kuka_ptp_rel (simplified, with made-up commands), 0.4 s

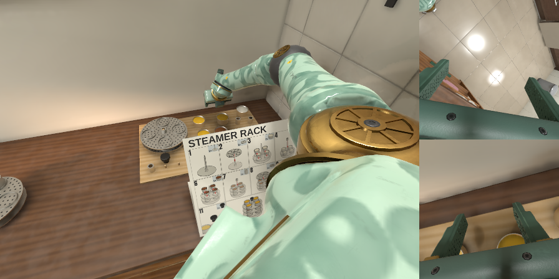R joints 83 65 -121 57 -119 30 53, 515 -682 83, 46 -41 -79, -65 -76 1, 66. L joints 134 24 -127 114 158 -113 108, 349 206 328, -19 48 -86, 4 88 48, 110. Torso joints 422. Base. Head -53 46. Camera 88 -67 611, 42 -56 -72, -80 -60 0

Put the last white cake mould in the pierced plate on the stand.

R: PTP_REL {A1 -0.11, A2 -0.17, A3 0.03, A4 -0.29, A5 0.33, A6 -0.05, A7 -0.25}
L: PTP_REL {A1 -0.09, A2 -0.06, A3 -0.01, A4 -0.18, A5 0.01, A6 -0.05, A7 -0.08}
SET_base({forward -36.8, left -42.6, turn_left -3.52})
